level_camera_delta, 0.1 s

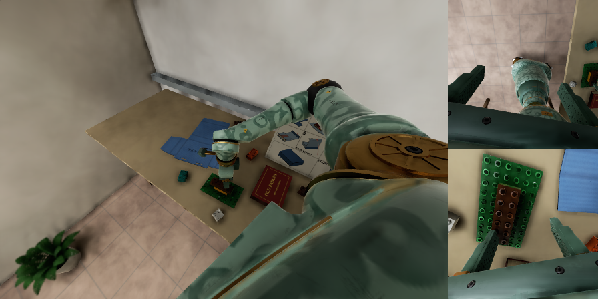R 9 521 318, 2 100 7, 3 -8 100, 77. L -414 155 85, 0 100 0, 75 -1 66, 110. Base. Head -41 49. Camera 594, 0 75 66, 100 0 0

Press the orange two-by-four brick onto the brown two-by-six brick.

R511498514498527501485 L500500500 B500500500
